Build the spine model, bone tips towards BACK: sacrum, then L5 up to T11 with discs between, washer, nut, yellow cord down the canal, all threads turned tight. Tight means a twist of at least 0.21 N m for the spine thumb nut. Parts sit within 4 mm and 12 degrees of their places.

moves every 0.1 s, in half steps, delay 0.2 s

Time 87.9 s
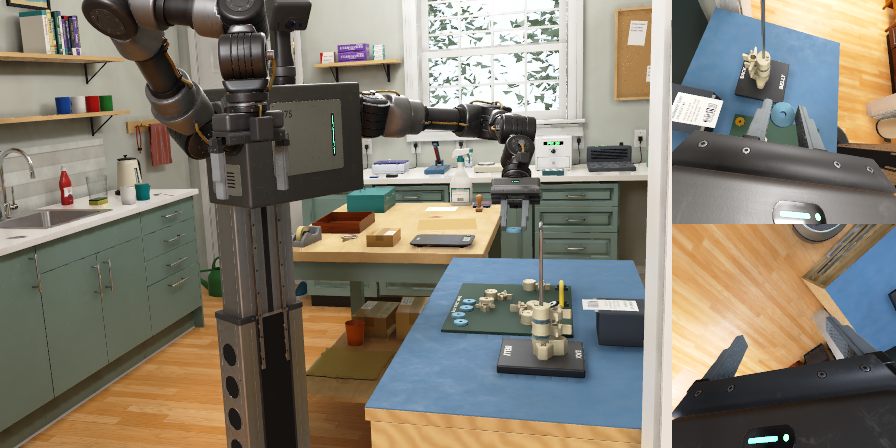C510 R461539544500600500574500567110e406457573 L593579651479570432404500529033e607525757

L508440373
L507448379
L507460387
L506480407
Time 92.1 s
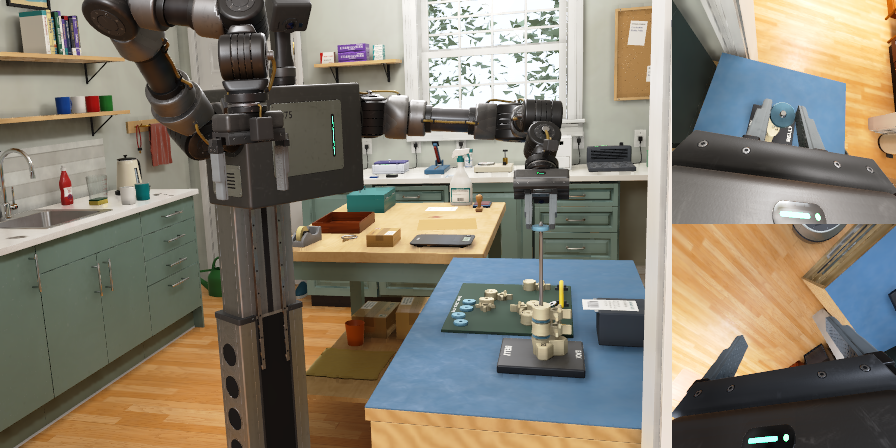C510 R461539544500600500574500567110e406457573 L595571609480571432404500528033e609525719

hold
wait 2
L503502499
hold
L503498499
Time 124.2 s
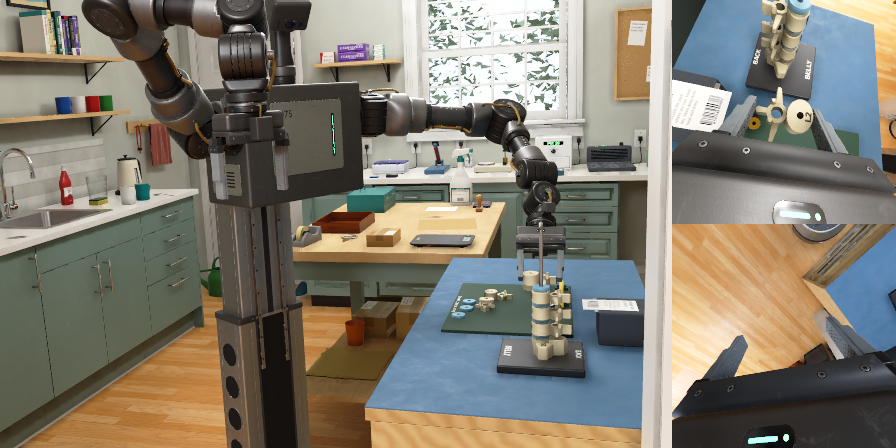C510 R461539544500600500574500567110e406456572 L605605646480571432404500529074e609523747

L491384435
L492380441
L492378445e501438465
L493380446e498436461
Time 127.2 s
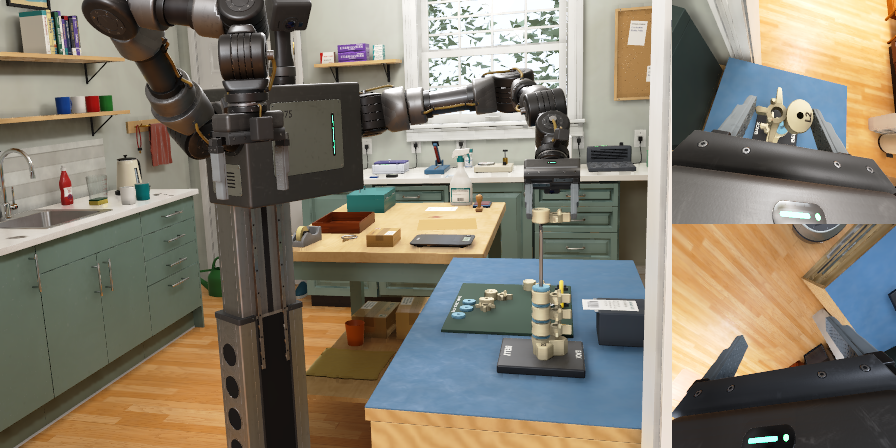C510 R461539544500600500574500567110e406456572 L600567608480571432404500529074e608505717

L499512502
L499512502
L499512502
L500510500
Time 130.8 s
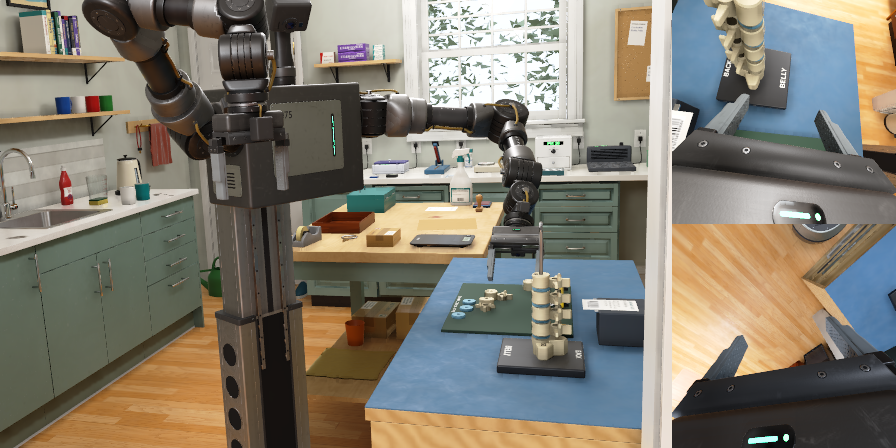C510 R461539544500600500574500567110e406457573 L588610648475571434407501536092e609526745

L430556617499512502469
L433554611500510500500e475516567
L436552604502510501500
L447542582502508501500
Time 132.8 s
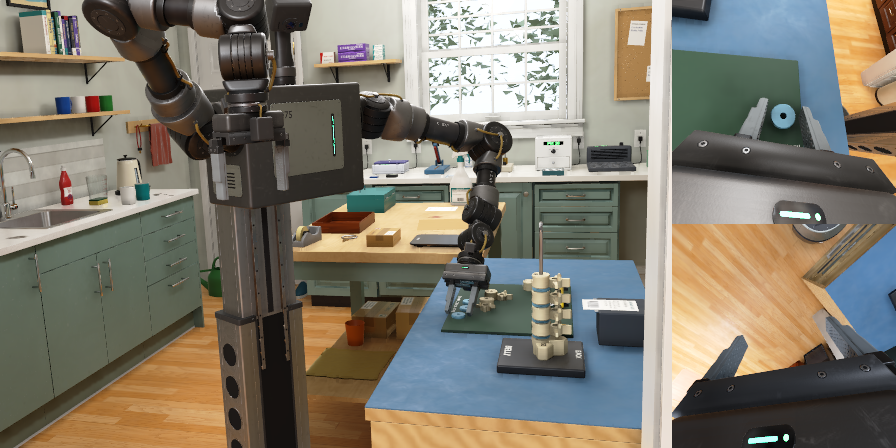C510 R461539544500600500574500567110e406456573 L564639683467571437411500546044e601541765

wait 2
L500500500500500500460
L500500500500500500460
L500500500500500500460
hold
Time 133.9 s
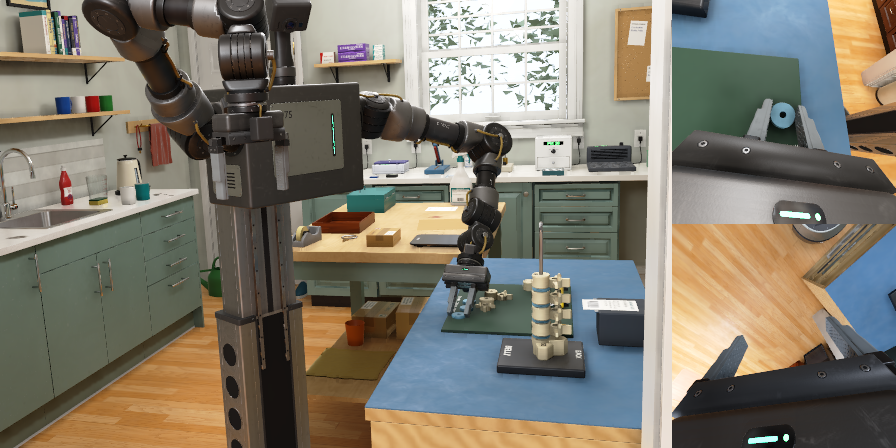C510 R461539544500600500574500567110e406456573 L564639683467571437411500546032e601541765

L518414459500482500500
L528400435500470500500
L537398417500460500500
L543400409500456500500e518472467
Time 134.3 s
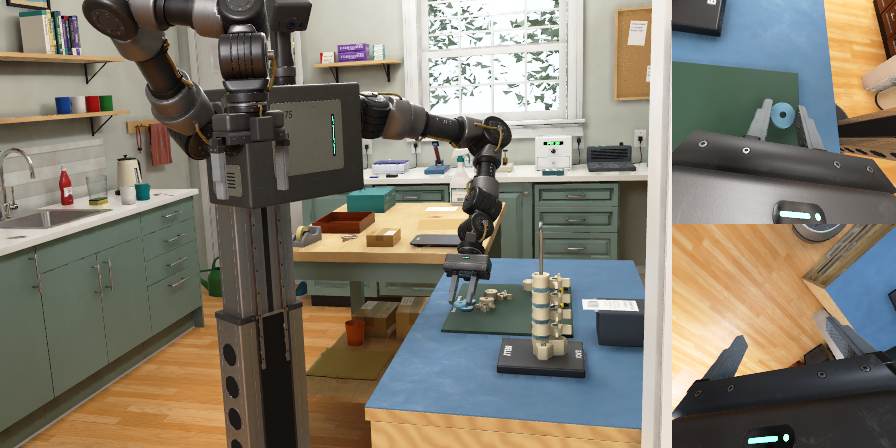C510 R461539544500600500574500567110e406456573 L566626678472571435408500539032e602535768

L546402404500454500500e525470445
L546402404500454500500e528466428
L544402403498454499500e529458407
L543402404500452500500
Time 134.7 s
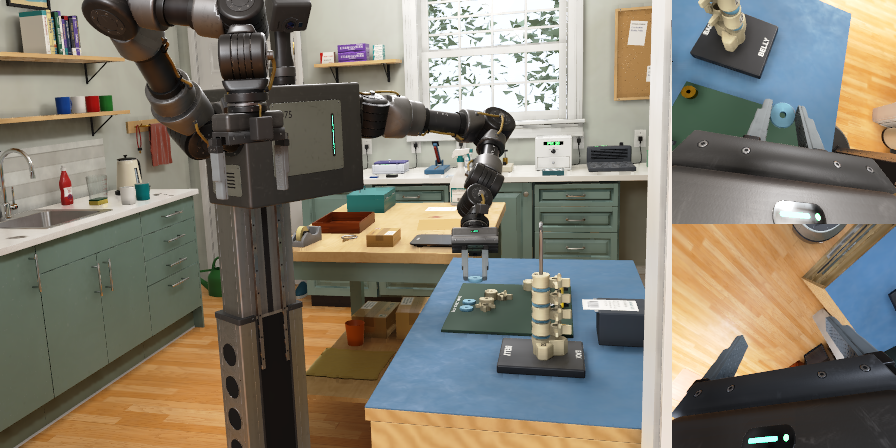C510 R461539544500600500574500567110e406456572 L574607661492571430401500511032e606529759

L545406405500450500500
L545404405500446500500
L546404404500444500500
L547404405503442499500e468360308
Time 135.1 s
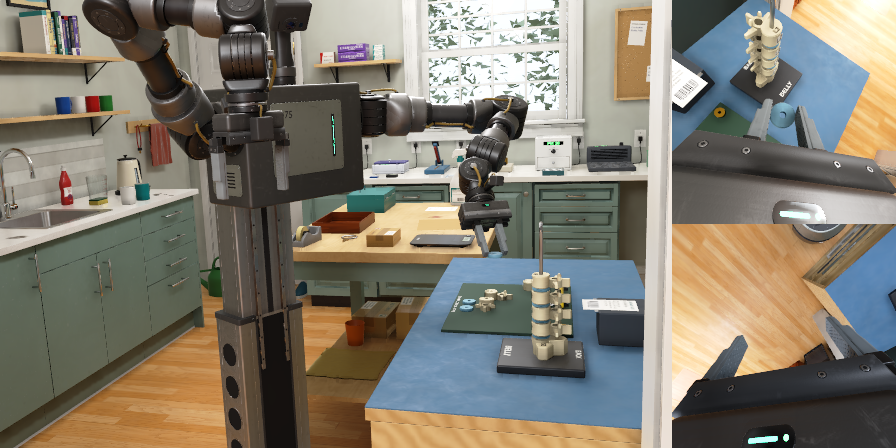C510 R461539544500600500574500567110e406456573 L582589642514571431402500479032e610516735

L549404403503440499500
L545414408501446498500
L541434415501456498500
L534466434500470500500
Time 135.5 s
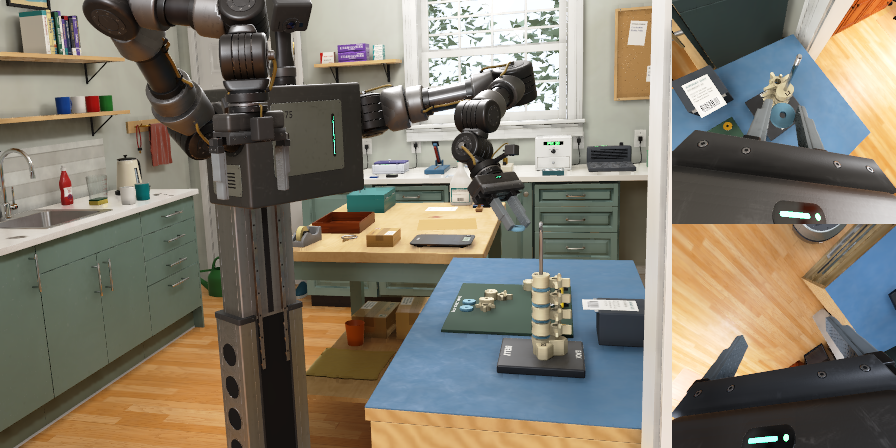C510 R461539544500600500574500567110e406456573 L591570623539571441417500445032e602492702

L527498453
L516514475
L509512489
hold
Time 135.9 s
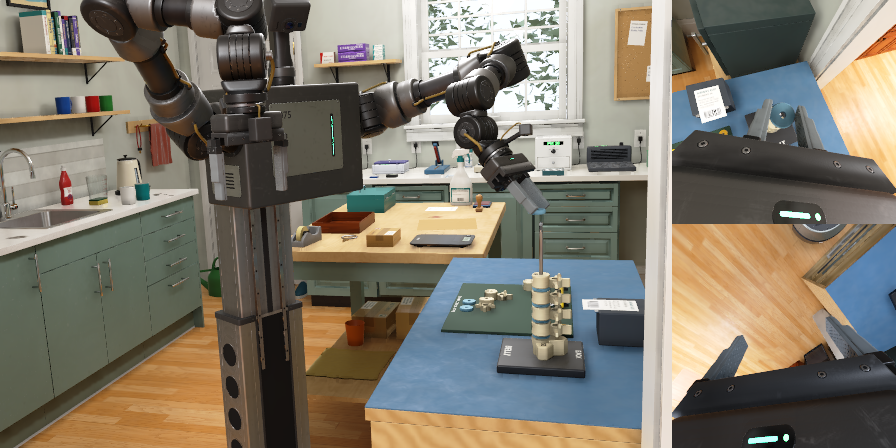C510 R460539544500600500574500567110e406457573 L597564611549570448427500431032e597490691

hold
hold
hold
L500502500
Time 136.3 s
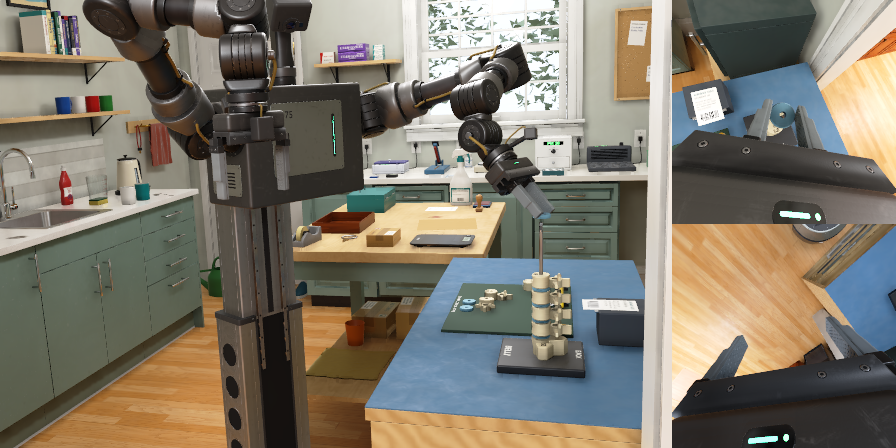C510 R461539544500600500574500567110e406456573 L598565610549570448427500431032e597491691

L502506501
L500510500
L500512500
L497512501
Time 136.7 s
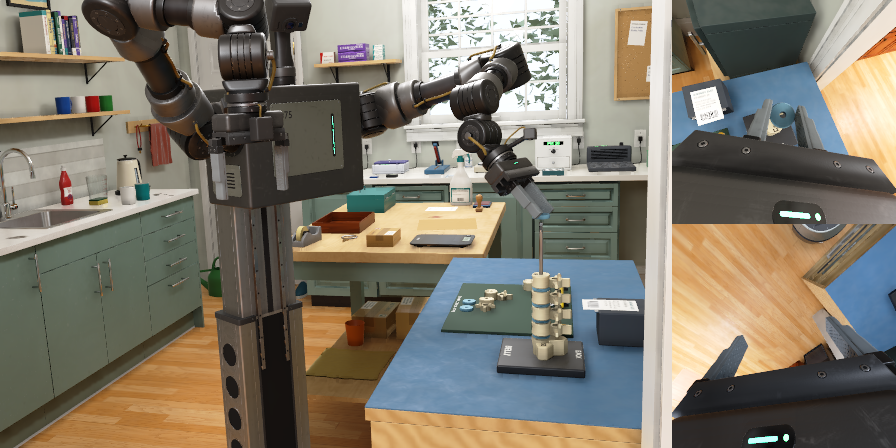C510 R461539544500600500574500567110e406457573 L598566610548571448427500431032e597491691

L499512502
L500512500
L502512501
L500512500e497500493
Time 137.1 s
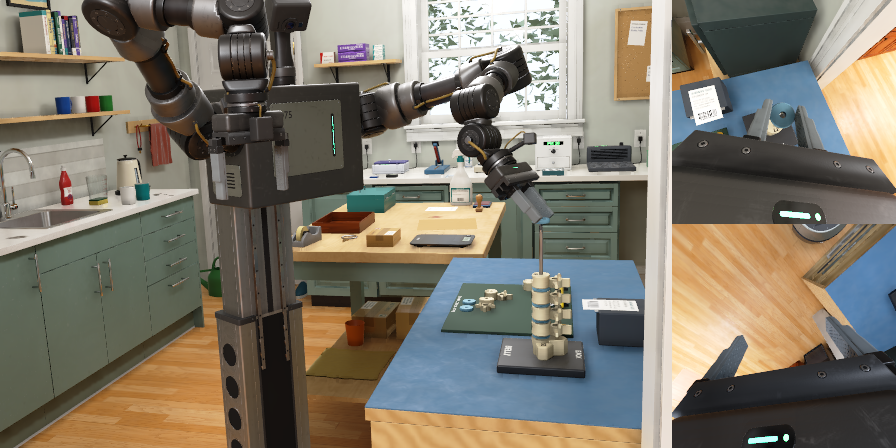C510 R460539544500600500574500567110e406457573 L597568610548570448427500431032e597493690

L500512500e497500493
L498510499e499502497
L499512502e503512499
L502512501e501508498
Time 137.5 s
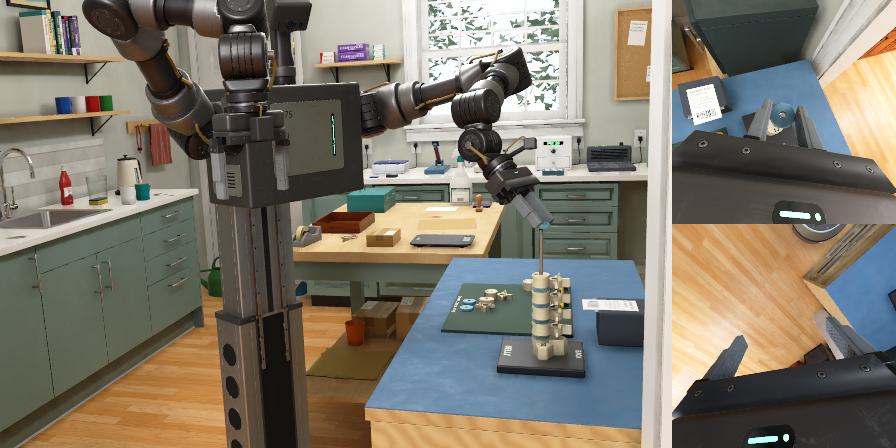C510 R461539544500600500574500567110e406456572 L597570610549570448427500431032e597493689

L502508501e499504497
L500500500
hold
hold
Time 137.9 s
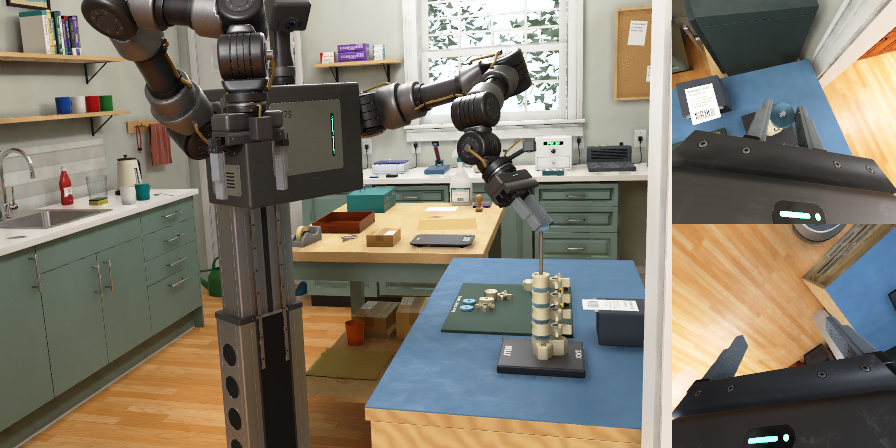C510 R460539544500600500574500567110e406456572 L597571610549570448427500431032e597494689

hold
hold
hold
L502500501
hold
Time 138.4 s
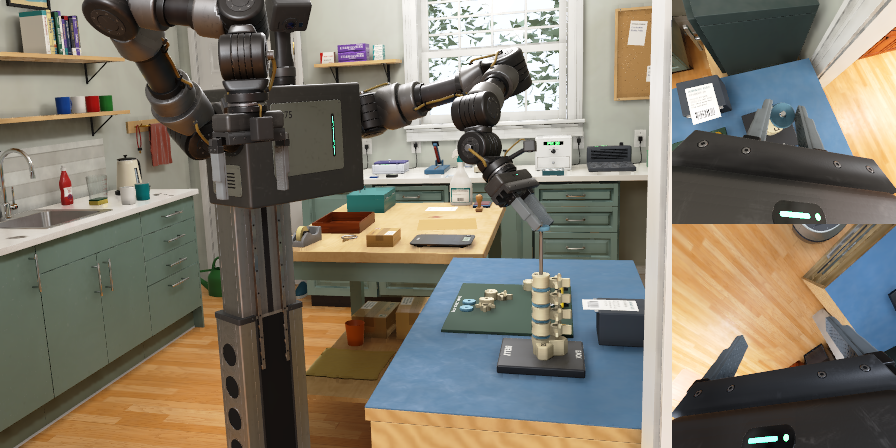C510 R461539544500600500574500567110e406457573 L597571610549570448427500431032e597494689

hold
L499502502
L499506502
hold
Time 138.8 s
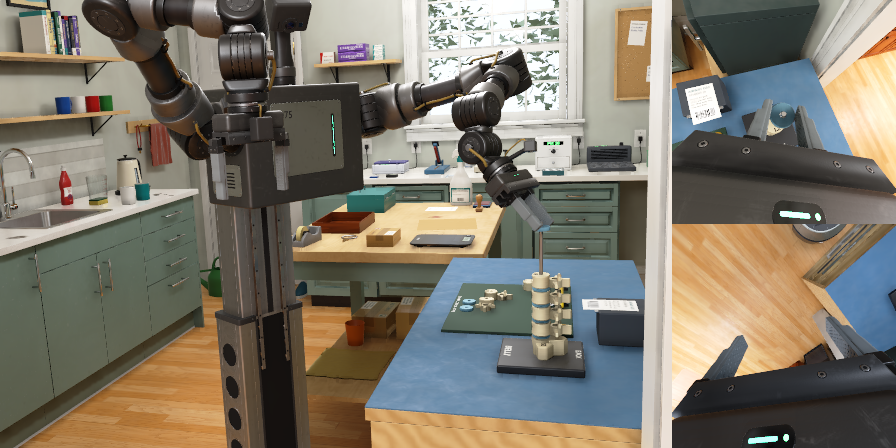C510 R461539544500600500574500567110e406456573 L597571610548571448427500431032e597494690

hold
hold
L500518500
L500538500
L500564500
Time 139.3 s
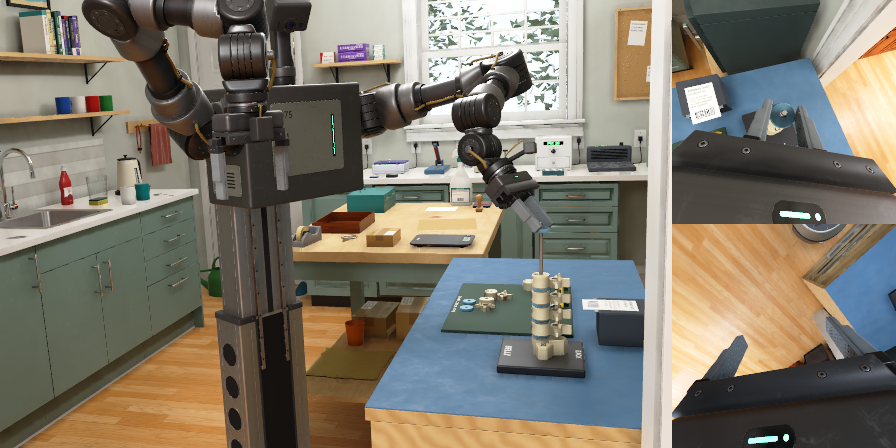C510 R461539544500600500574500567110e406456573 L597572610548571448427500431032e597494689

L501580498
L500586500
L500574500500500500500
L500552500
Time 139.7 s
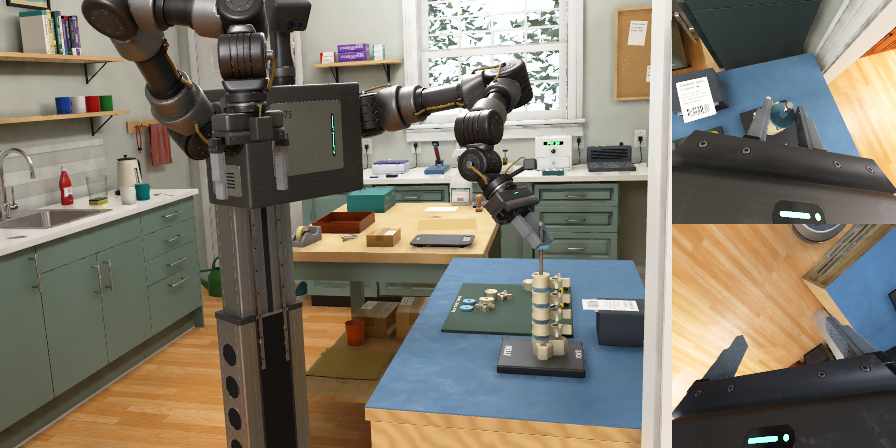C510 R461539544500600500574500567110e406456573 L597585610549571449427500431032e598506687

L500532500500500500512
hold
L500504500
hold
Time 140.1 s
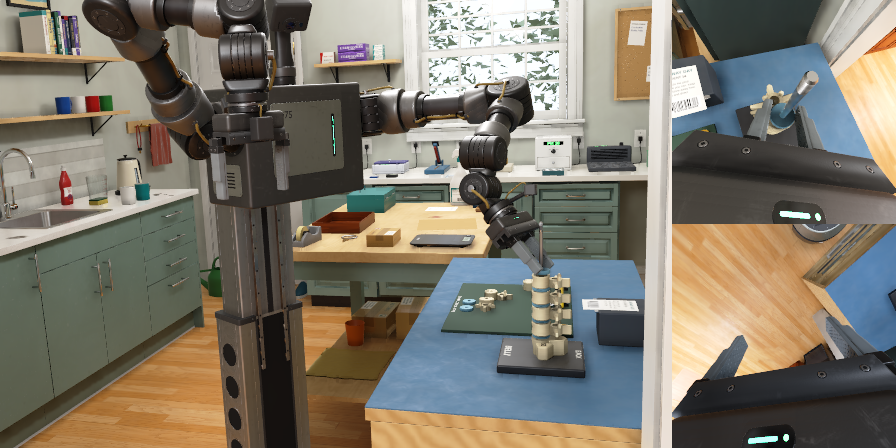C510 R461539544500600500574500567110e406456573 L597595610549571448427500431036e598511687

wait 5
L499500502
hold
hold
hold
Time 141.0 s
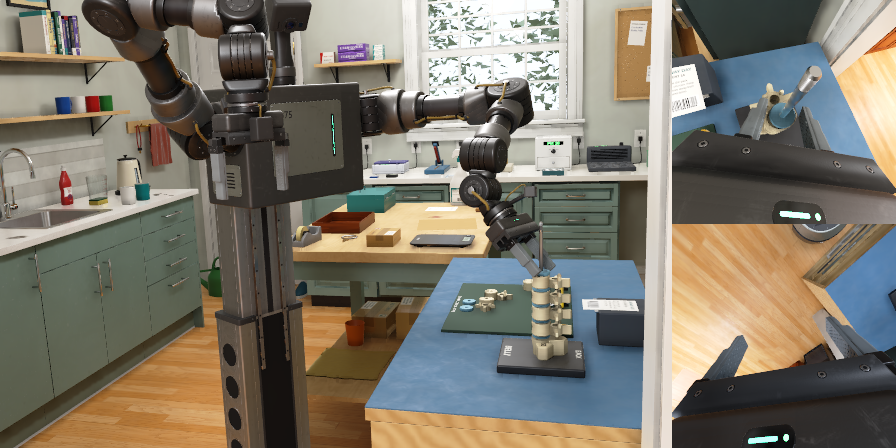C510 R461539544500600500574500567110e406456573 L597595610549571448427500431044e598511687

L486492515
L472488534e498480499
L462486566e505480508
L465494594e511484524
L488508615e528504557
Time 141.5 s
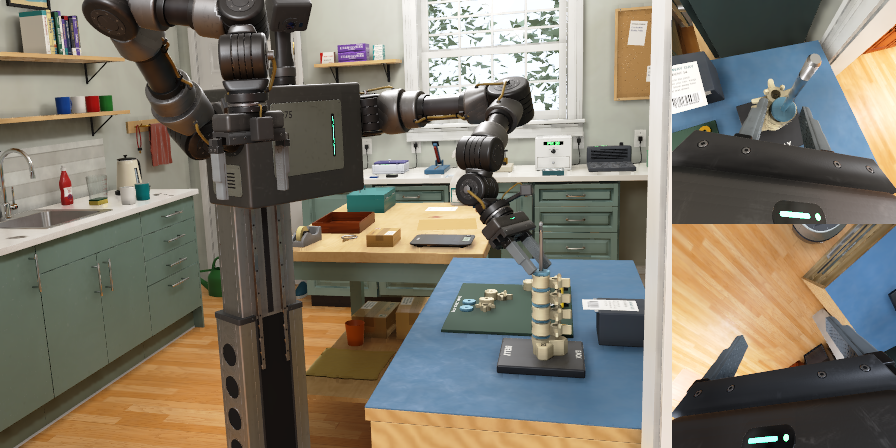C510 R461539544500600500574500567110e406456572 L594593614549571448427500431044e599509688

L513524626e541518589
L531536632
L536540631502500501505
L535540630
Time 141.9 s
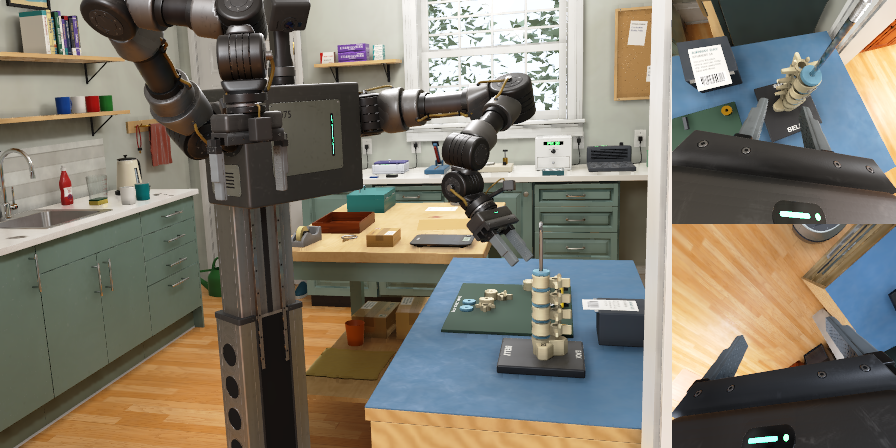C510 R460539544500600500574500567110e406457573 L593596636549570448427500431044e606511703

L533540629
L530536627
L532532623
L535530625e441534701
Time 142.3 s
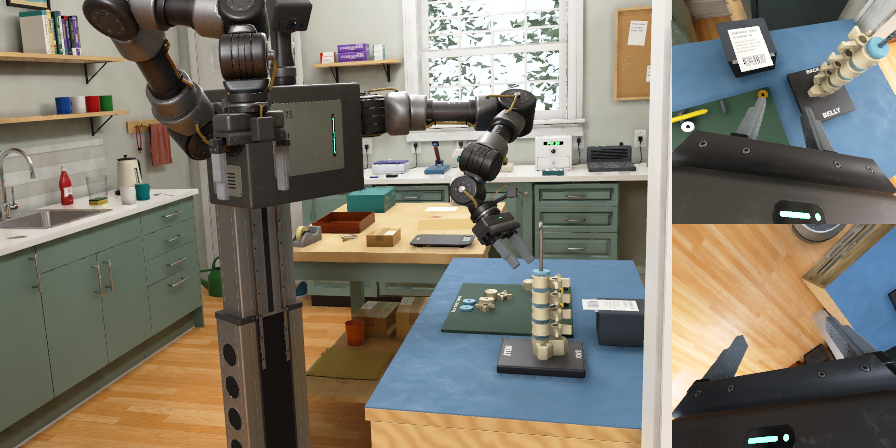C510 R461539544500600500574500567110e406457573 L600604661548571449428500431049e609524744

L538530625e436508667
L538532625e436490637
L537536626e440480611
L534536627
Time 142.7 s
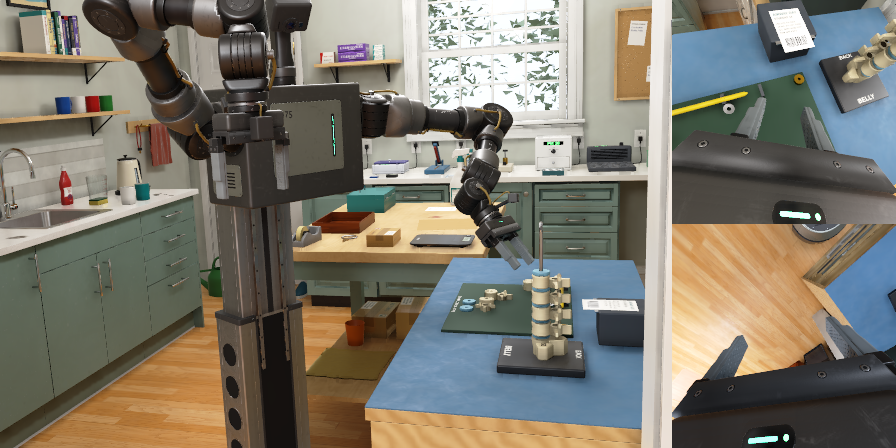C510 R461538544500600500574500567110e406456572 L606610685548572449428500431049e598528778

L534536627498500499500
L535538630
L535538630
L532536626
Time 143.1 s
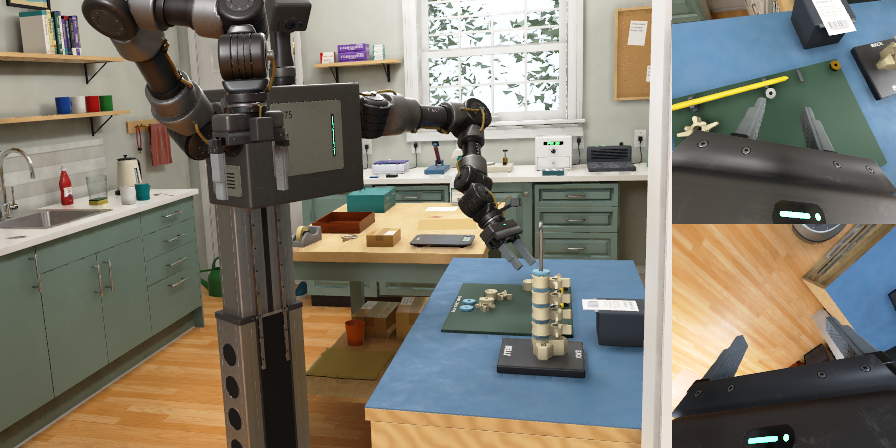C510 R461539544500600500574500567110e406457573 L613616706548571449427500431049e591524791

L531532616
L525528593
L517520567e500494504
L508510536e506496499
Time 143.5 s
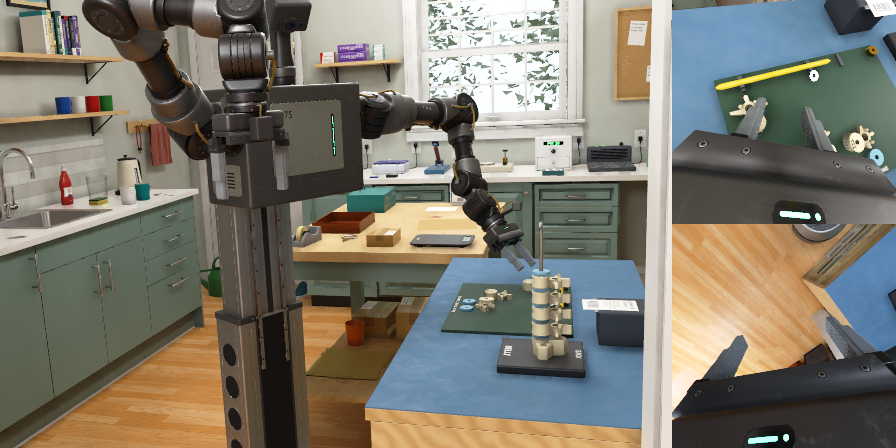C510 R461539544500600500574500567110e406457573 L620624733548571449427500431049e583519800

L503504514
L500500500501500498500
hold
hold
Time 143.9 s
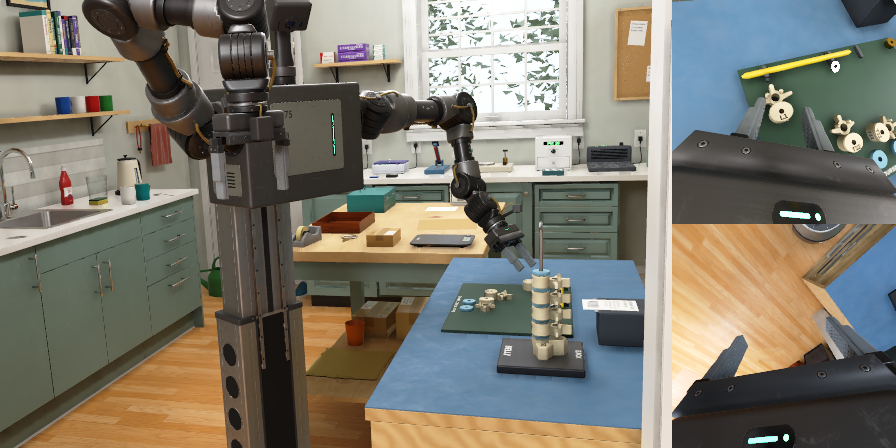C510 R461539544500600500574500567110e406456572 L622626740548571449427499431049e584518799

L505518496
L511534490
L511546486
L513546487
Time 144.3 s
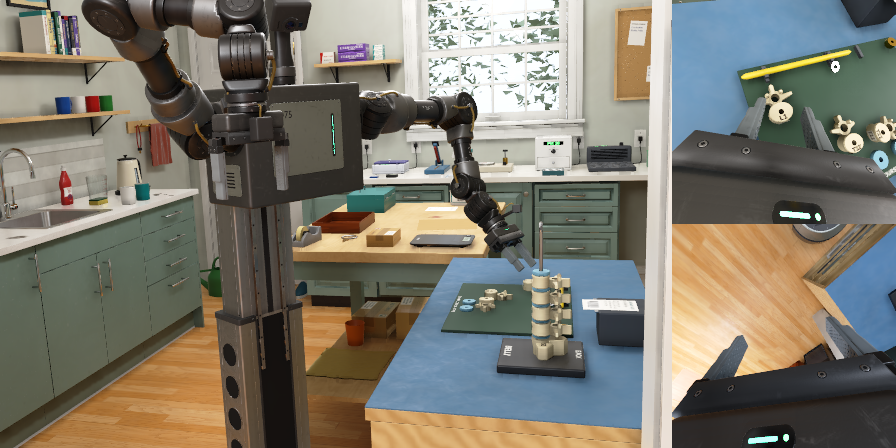C510 R460539544500600500574500567110e406456572 L622628739549571449427500431049e585521797

L507540493
L502526497
L498512499
L498504499
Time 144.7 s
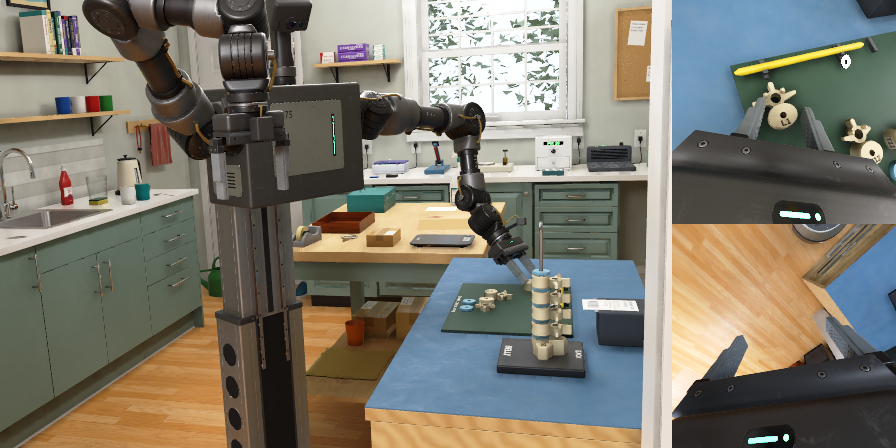C510 R461539544500600500574500567110e406456572 L624636737549571449427500431049e589527792

hold
hold
L500500500500500500460
L500500500500500500460
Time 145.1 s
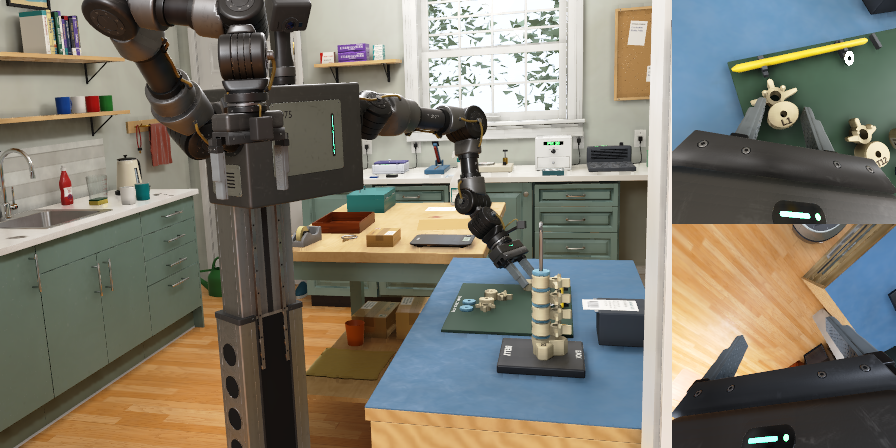C510 R461539544500600500574500567110e406456572 L624637737549571449427500431049e589528792

L500500500500500500460
L500500500500500500490
L500496500500500500490
L500480500500500500490
L499458494
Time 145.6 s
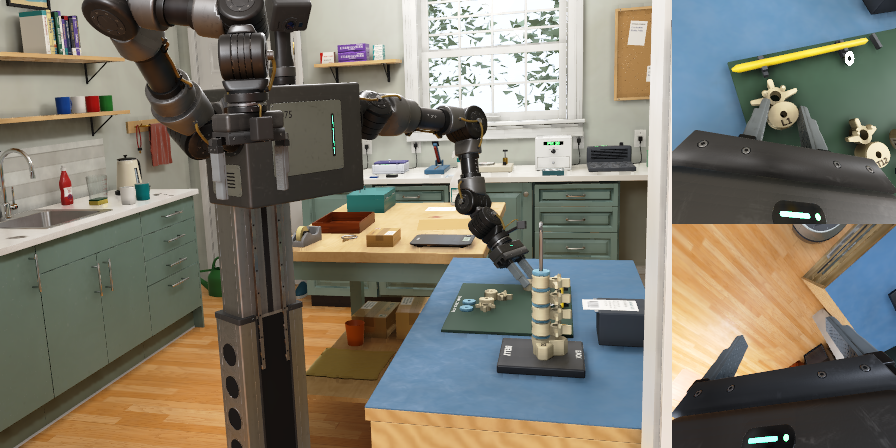C510 R461539544500600500574500567110e406456572 L624637737549571449427500431038e589528792

L494434468500504500500
L487420438500510500500
L480418410500516500500
L478424395500520500500
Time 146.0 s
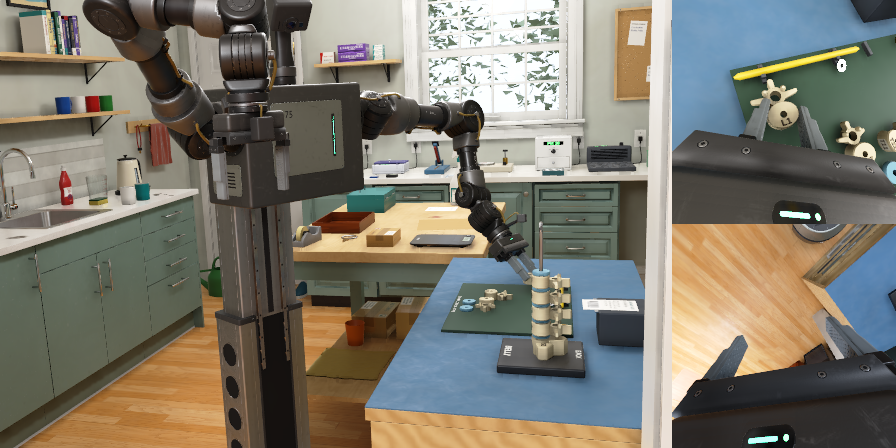C510 R461539544500600500574500567110e406456572 L623628734548571448426500432038e586521797

L477430385499520502500
L478432383499520502500
L477432385500520500500
L476432386500520500500
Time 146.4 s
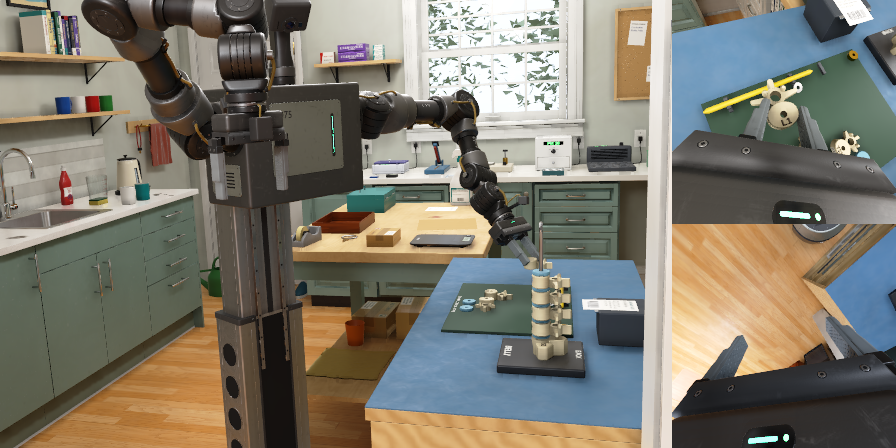C510 R461539544500600500574500567110e406456572 L619614713541571443419500442038e586519797

L476430386498520499500
L476430384500520500500
L476432386500520500500
L477432385500518500500
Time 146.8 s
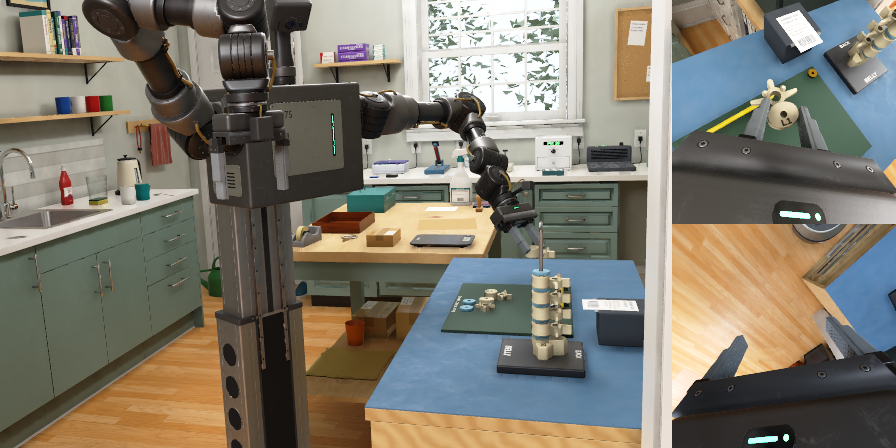C510 R461539544500600500574500567110e406456572 L614600691533571437412500453038e592521790

L478432387499508502500
L478430387500494500500e560500384
L476428386500486500500
L478430387501484498500
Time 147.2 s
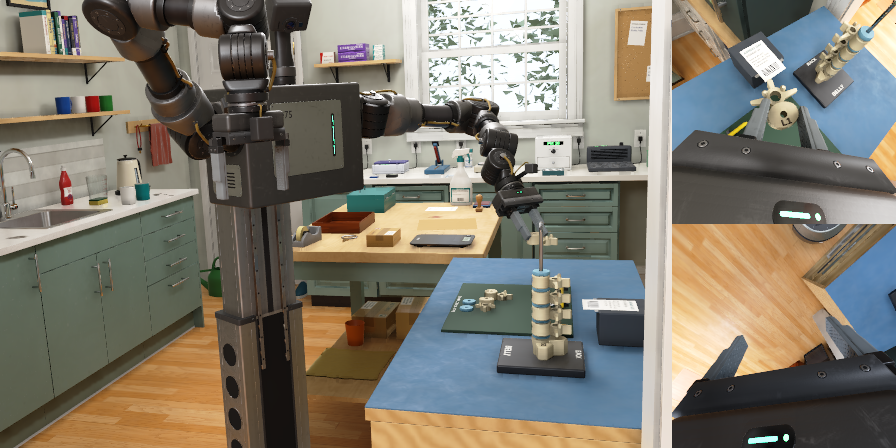C510 R461539544500600500574500567110e406456573 L610587669527571435408500461038e602523773

L478430387502482501500
L480430389502482501500
L480430389500482500500e514434325
L479434390500482500500e494408336
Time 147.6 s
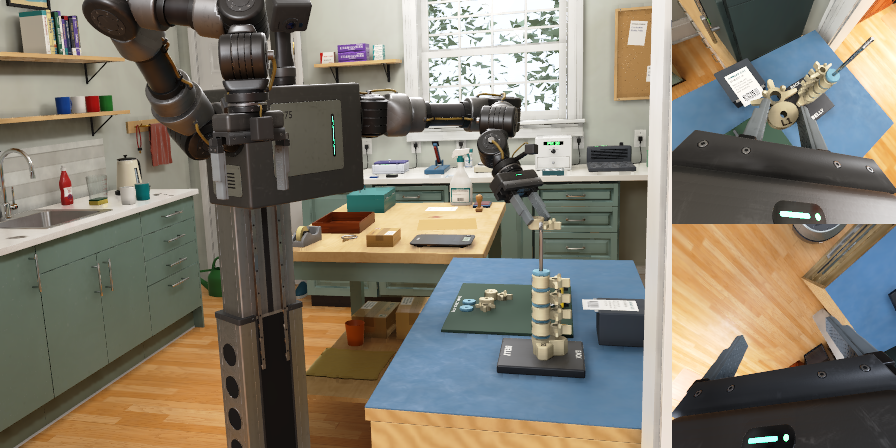C510 R461539544500600500574500567110e406457573 L605573647534571438413500452038e610517741

L478446395500480500500e477398344
L479464402500480500500e462404356
L482484408501480498500e455432368
L483496417500480500500e451450382
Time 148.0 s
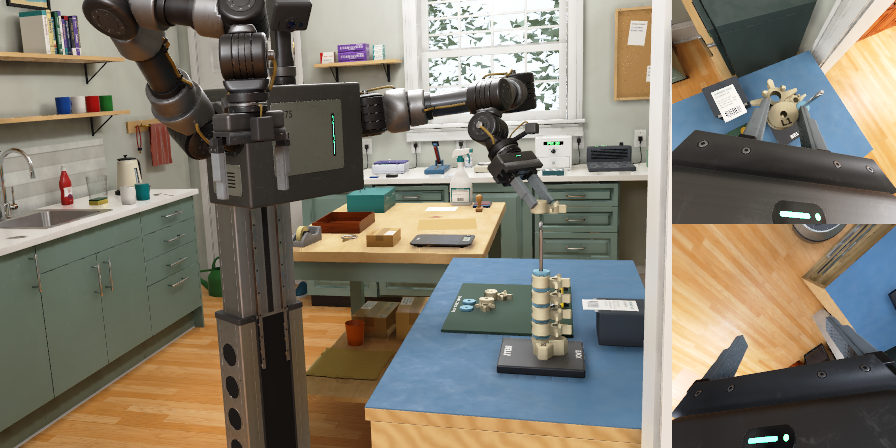C510 R461539544500600500574500567110e406456572 L601562626541571443419500441038e606499711

L489510439500484500500e458466413
L494514461500490500500e470484442
L498512485e486496473
hold
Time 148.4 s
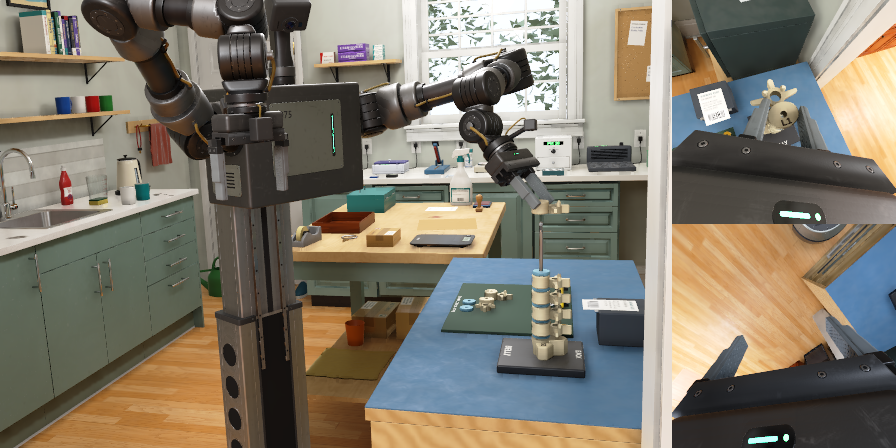C510 R460539544500600500574500567110e406456572 L598562611548571448427500432038e598492692

hold
hold
L498500499
L499502497
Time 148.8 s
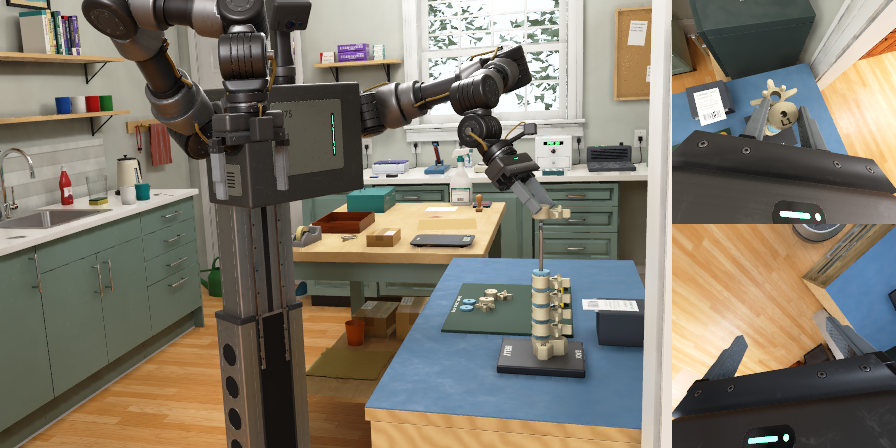C510 R461539544500600500574500567110e406456572 L598563610549571449427500431038e597492691

L498506499
L500510500
L501512503
L502512501
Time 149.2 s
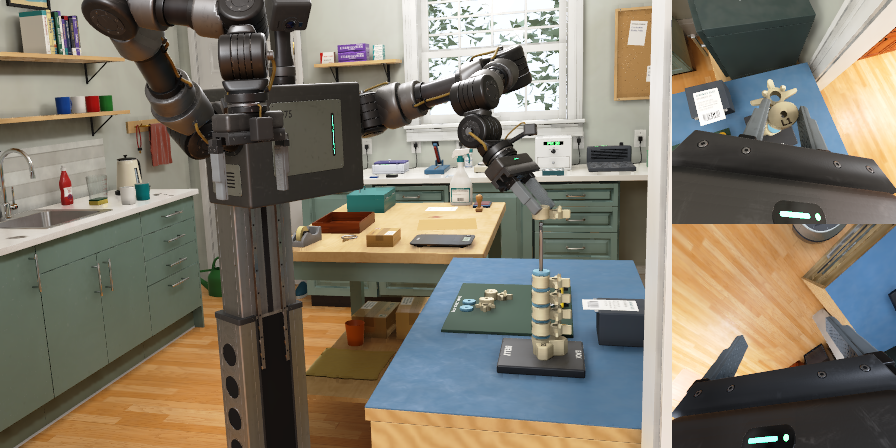C510 R461539544500600500574500567110e406456572 L597564610549571449427500431038e598493691

L502512501
L500512500
L499512502
L499512502
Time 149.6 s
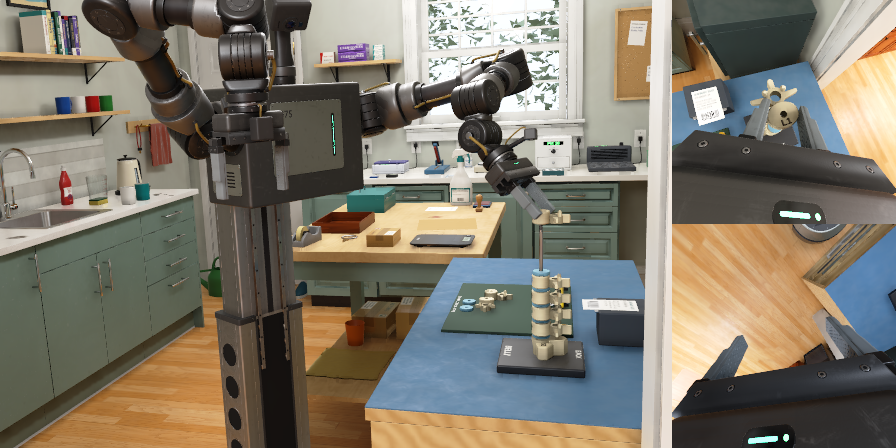C510 R461539544500600500574500567110e406456572 L598566610549571449427500431038e598494691

L500512500
L500512500
L500512500
L500508500
